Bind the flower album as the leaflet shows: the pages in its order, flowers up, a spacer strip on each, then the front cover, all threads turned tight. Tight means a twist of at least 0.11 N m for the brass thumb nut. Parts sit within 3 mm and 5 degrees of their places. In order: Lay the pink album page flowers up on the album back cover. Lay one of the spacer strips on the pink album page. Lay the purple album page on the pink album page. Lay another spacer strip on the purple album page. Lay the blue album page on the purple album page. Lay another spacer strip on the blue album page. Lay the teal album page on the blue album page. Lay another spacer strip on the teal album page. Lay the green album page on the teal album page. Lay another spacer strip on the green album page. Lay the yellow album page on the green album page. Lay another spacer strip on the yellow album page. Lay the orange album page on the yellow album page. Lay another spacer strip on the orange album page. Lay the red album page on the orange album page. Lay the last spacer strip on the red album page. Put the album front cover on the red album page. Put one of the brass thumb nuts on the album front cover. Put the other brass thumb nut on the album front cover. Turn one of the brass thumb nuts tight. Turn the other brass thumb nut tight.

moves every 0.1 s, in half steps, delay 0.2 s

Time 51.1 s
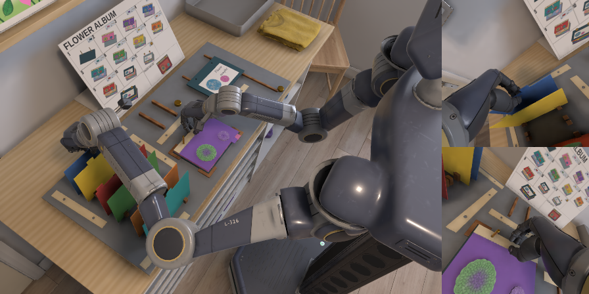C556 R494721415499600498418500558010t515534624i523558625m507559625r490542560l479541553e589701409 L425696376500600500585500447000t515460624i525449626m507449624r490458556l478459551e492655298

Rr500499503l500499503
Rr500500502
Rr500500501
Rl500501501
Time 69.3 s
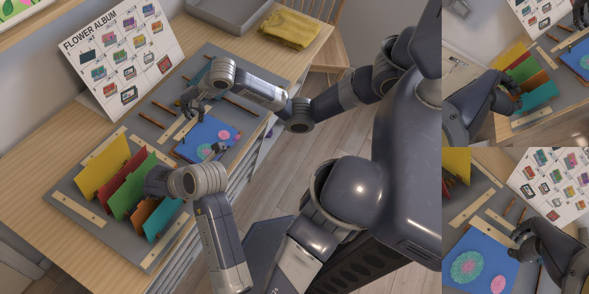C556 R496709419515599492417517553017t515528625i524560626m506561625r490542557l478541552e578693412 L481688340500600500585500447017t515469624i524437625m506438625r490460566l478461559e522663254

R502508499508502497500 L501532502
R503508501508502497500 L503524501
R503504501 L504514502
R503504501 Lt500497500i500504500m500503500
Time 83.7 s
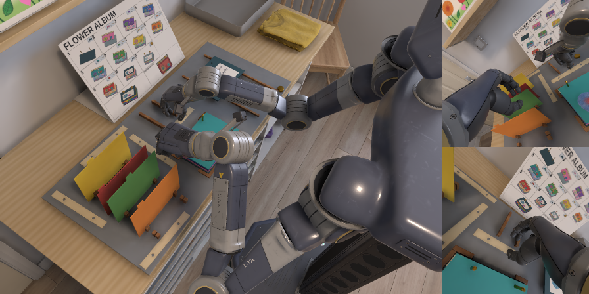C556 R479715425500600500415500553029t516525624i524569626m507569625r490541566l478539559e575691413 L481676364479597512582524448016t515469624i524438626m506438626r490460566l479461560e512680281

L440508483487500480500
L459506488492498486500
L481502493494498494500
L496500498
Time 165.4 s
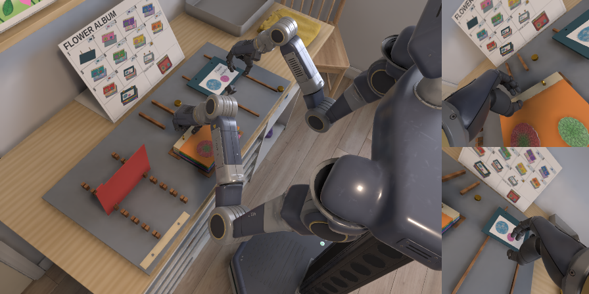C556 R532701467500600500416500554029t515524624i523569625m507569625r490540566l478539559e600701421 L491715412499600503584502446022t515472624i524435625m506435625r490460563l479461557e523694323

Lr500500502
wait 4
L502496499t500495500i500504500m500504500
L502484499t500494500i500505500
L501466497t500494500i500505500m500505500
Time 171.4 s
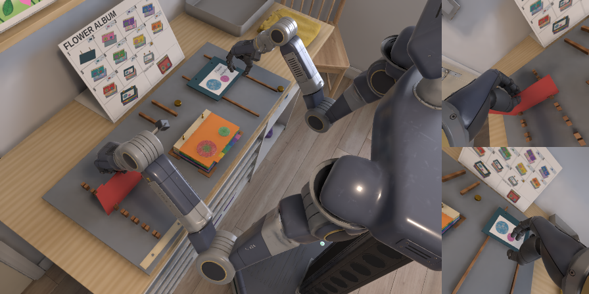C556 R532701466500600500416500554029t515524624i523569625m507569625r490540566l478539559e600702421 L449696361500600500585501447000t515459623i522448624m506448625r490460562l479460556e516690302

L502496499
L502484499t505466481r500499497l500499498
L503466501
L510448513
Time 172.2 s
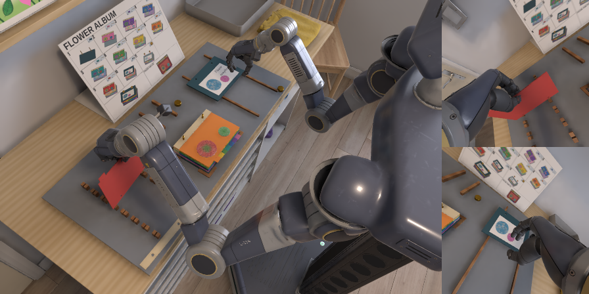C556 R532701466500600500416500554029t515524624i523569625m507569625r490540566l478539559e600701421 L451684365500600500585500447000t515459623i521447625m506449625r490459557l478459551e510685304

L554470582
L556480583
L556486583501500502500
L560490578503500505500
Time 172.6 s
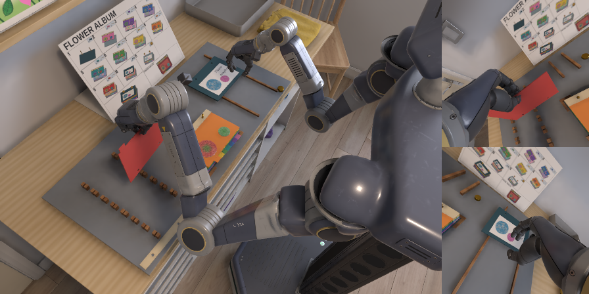C556 R532701466500600500416500554029t515524624i523569625m507569625r490540566l478539559e600702421 L463677383500600500585500447000t515459623i521447625m506449625r490457556l478458551e505680314

L565494570506500510500e508498540
L565500544512500519500e519516512
L562504516517502527500e529538486
L554504497519502531500
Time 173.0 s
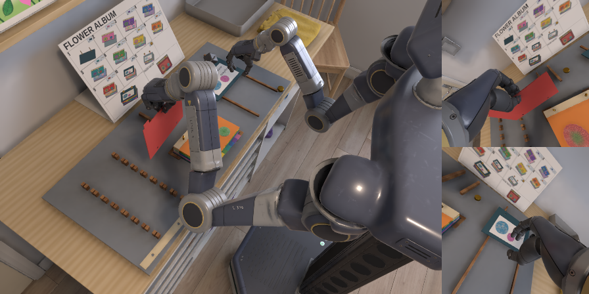C556 R532701467500600500416500554029t515524624i523569625m507569625r490540566l478539559e600702421 L476676400494600503584507447000t515459623i521447625m506449625r490457556l478458551e505678325

L547506489518500529500
L547510489518500529500t503467481
L547514492519500531500
L547516492519500531500
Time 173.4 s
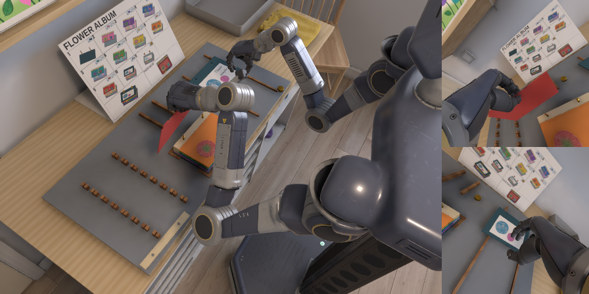C556 R532701466500600500416500554029t515524624i523569625m507569625r490540566l478539559e600702421 L487677401472594517580533449000t515459623i521447625m506449625r490457556l478458551e513687320

L546516490518500529500
L544520491518500529500
L541522491518500529500e613542443
L535520492516500525500e605530449
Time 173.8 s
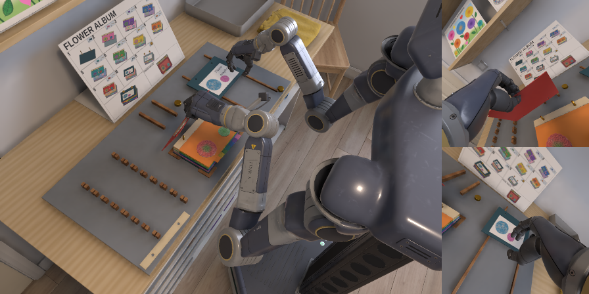C556 R532701467500600500416500554029t515524624i523569625m507569625r490540566l478539559e600702421 L496680400452582530569557456000t515458623i521447625m506449625r490457556l478458551e528699311

L527512497514500522500e574516463
L523510500512502519500e528502466
L527518497512502519500e477490460
L533530496515500524500e444480460
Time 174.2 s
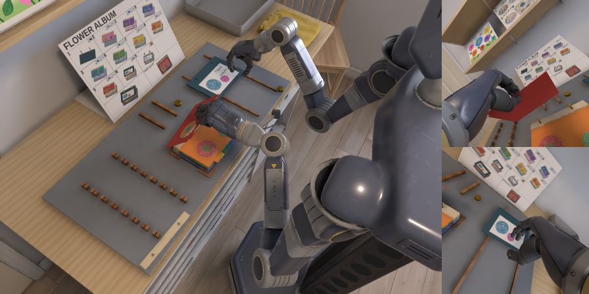C556 R532701466500600500416500554029t515524624i523569625m507569625r490540566l478539559e600702421 L503684399438568539557573463000t515458623i521447625m506449625r490457556l478458551e550706301

L536536497518500529500t502467481m499518488
L536534497519500531500
L535534499518500529500
L533536500518500529500
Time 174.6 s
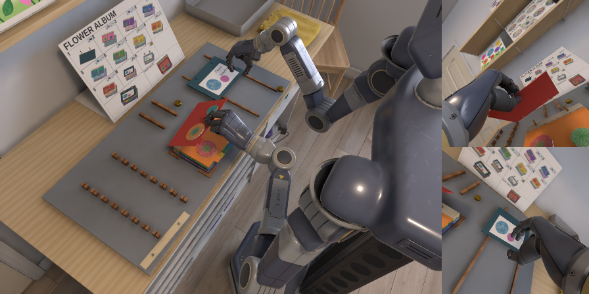C556 R532701466500600500416500554029t515524624i523569625m507569625r490540566l478539559e600701421 L509689399426549546541587473000t515458623i521447625m505449625r490457556l478458551e541702292

L529536501518500529500
L525534503517500527500
L520526502514500522500
L516518499510500515500
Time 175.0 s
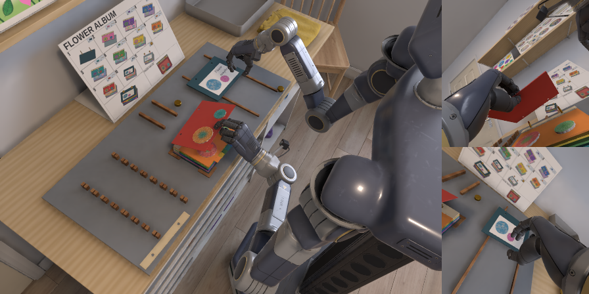C556 R532701467500600500416500554029t515524624i523569625m507569625r490540566l478539559e600701421 L515696400418525552520597485000t515458623i521447625m505449625r490457556l478458551e538702294

L509510499505500508500
L504504500t501467482e512504500
hold
hold
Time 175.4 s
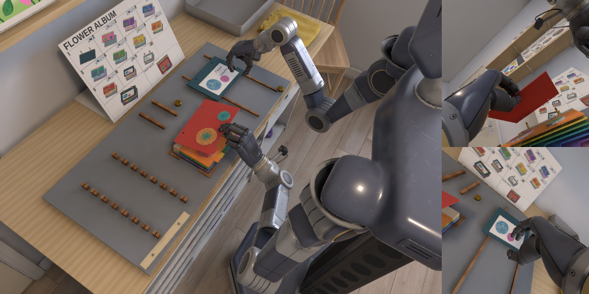C556 R532701467500600500416500554029t515524624i523569625m507569625r490540566l478539559e600701421 L518700400416513553510599492000t515458623i521447625m505449625r490457556l478458551e540703297

hold
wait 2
L500500496
hold
hold
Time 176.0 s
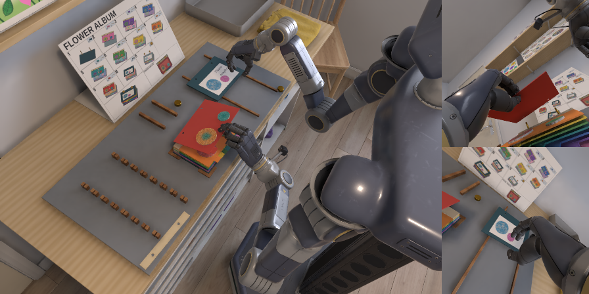C556 R532701467500600500416500554029t515524624i523569625m507569625r490540566l478539559e600701421 L518700400416513553510599491000t515458623i521447625m505449625r490457556l478458551e541703297

L502498499
hold
L502500499
L502506499500500504500
L503514498499502510500
L505518497499504510500
L503520498500502512500
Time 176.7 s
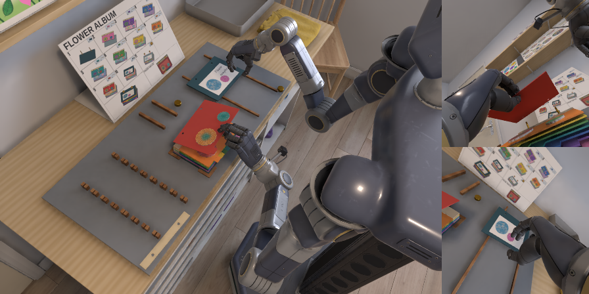C556 R532701467500600500416500554029t515524624i523569625m507569625r490540566l478539559e600701421 L518700400416512553509599491000t515458623i521447625m505449625r490457556l478458551e541703297

L503522498499502513500t500468482
L505522497499504513500
L503520498499504510500
L503518498498502508500
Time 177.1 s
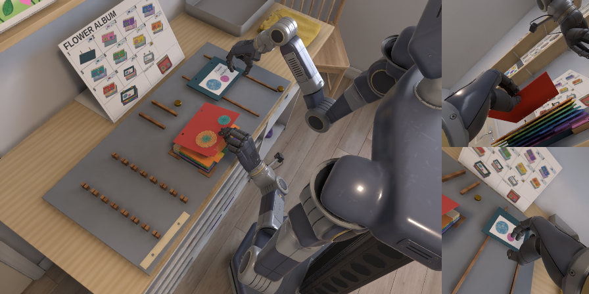C556 R532701467500600500416500554029t515524624i523569625m507569625r490540566l478539559e600701421 L519705400417505555500600490000t514458623i521447625m505449625r490457556l478458551e541703298

L501512497499500506500
L502506499
L502504499
L501502497
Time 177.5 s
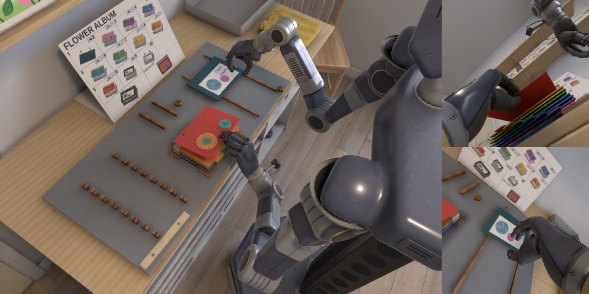C556 R532701467500600500416500554029t515524624i523569625m507569625r490540566l478539559e600701421 L519709400417500556493599489000t514458623i521447625m505449625r490457556l478458551e541703299

L501502497
L499502498
L500500496
hold
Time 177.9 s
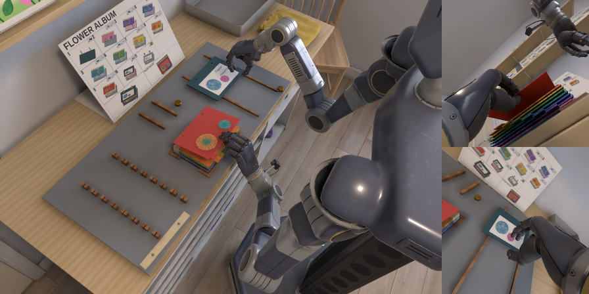C556 R532701467500600500416500554029t515524624i523569625m507569625r490540566l478539559e600701421 L519710400417500556493599489000t514458623i521447625m505449625r490457556l478458551e541704299

L502498496
L506500499
hold
L503500501
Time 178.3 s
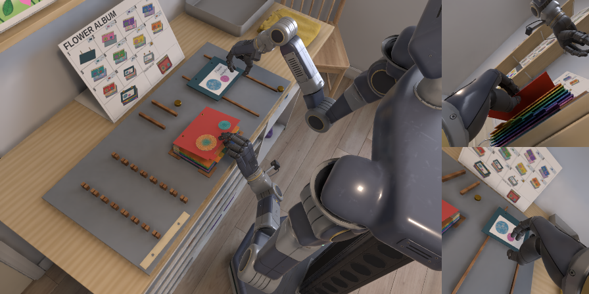C556 R532701467500600500416500554029t515524624i523569625m507569625r490540566l478539559e600701421 L519710400417501556493599489000t514458623i521447625m505449625r490457556l478458551e541704299

L503500501
L501500502
hold
L499500498
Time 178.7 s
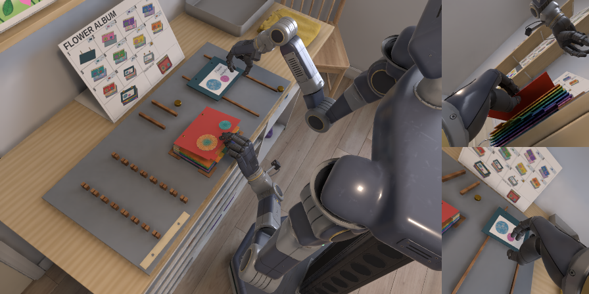C556 R532701467500600500416500554029t515524624i523569625m507569625r490540566l478539559e600701421 L520710400417500556493599489000t514458623i521447625m505449625r490457556l478458551e542704299

L500502496e509502499
L501504494e509502499
hold
hold
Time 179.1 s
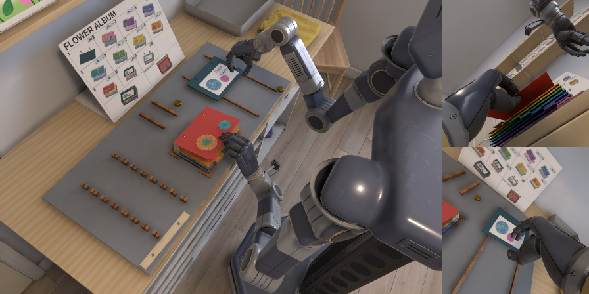C556 R532701467500600500416500554029t515524624i523569625m507569625r490540566l478539559e600701421 L519711400417501556493599489000t514458623i521447625m505449625r490457556l478458551e543704299

hold
L502502499t499483493i499509497m500509495
L503506498t500501500i500501500m500501500
L502502496t500501500i500499500m500499500
L501494497502500499500t500502500i500497500m499497500
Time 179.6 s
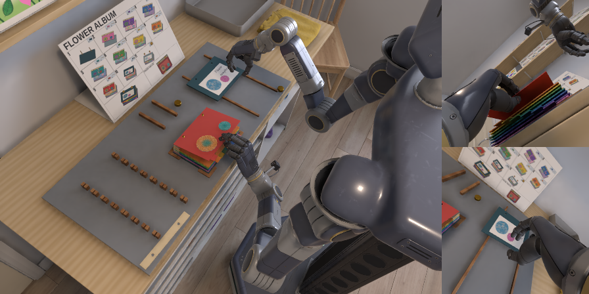C556 R532701467500600500416500554029t515524624i523569625m507569625r490540566l478539559e600701421 L519711400417501556493599489000t514459623i521447625m505449625r490457556l478458551e543704299

L500494500502500496500t500502499i500496499m500496499
L500498500500498493500t500506500i500493500m500492500r500501502l500501501
L500498500499498491500t500506500i501495500m501493500r501503503l501502505
L500498500500498488500t500505501m501495501r500501505l500501504
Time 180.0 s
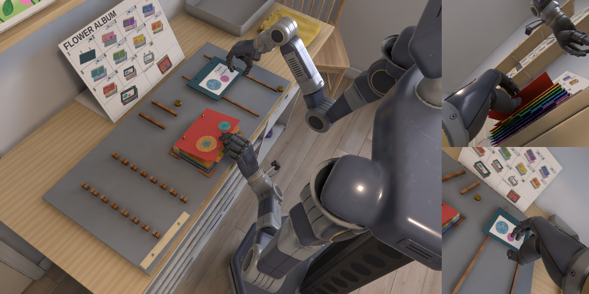C556 R532701467500600500416500554029t515524624i523569625m507569625r490540566l478539559e600701421 L519711400417501556495599490003t515462623i521444625m505446625r490457556l478458551e543704299

L499500498500498488500i502499500r500501503l501502504
L499500498500498488500m500499500r500500502l501501504
L500500500501498490500m500499500r500500502l501501504
L502500499500498493500t501504500i500495500m500495500r500500502
